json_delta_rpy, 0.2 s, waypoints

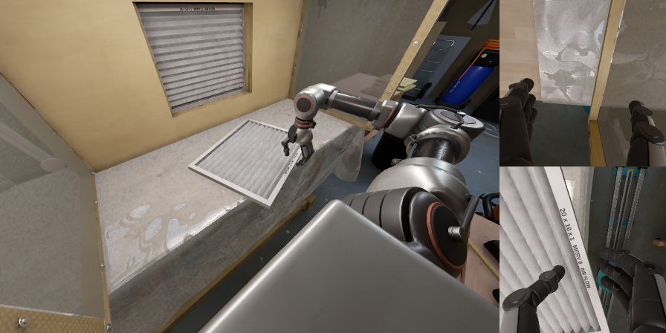R 397 -531 66, 0 1 -100, -99 -14 -1, 49, tips 0 -34 145, 23 33 146, 0 33 146, -23 33 146. L 582 261 270, 0 0 -100, 0 -100 0, 126, tips 0 76 145, 23 -74 147, 0 -74 147, -23 -74 147. Camera 113 -53 519, 55 -46 -70, -64 -77 0

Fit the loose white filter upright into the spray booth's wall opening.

{"right": {"position": {"x": -0.8, "y": 0.3, "z": -1.2}, "rotation": {"roll": 0.1, "pitch": 0.1, "yaw": -0.6}, "thumb": {"thumb_x": 0.0, "thumb_y": -0.2, "thumb_z": -0.1}, "index": {"index_x": 0.0, "index_y": 0.1, "index_z": -0.1}, "middle": {"middle_x": 0.0, "middle_y": 0.1, "middle_z": -0.2}, "ring": {"ring_x": 0.0, "ring_y": 0.1, "ring_z": -0.2}}, "left": {"position": {"x": 0.0, "y": 0.1, "z": 0.0}}}
